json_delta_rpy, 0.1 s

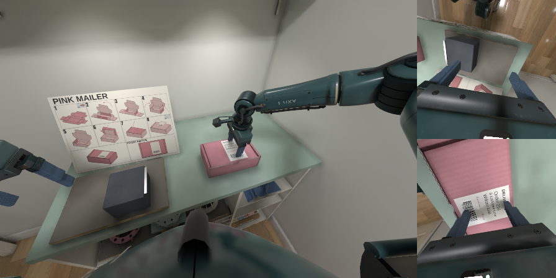R 508 -140 81, 12 3 -99, 97 20 12, 77. L 281 349 212, 10 -15 -98, -21 96 -17, 110. Base. Camera 112 -5 494, 73 -5 -68, -7 -100 0

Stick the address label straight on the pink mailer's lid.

{"right": {"position": {"x": 0.7, "y": -8.7, "z": 15.3}, "rotation": {"roll": -0.2, "pitch": 1.0, "yaw": 0.0}, "grip": 1.00}}
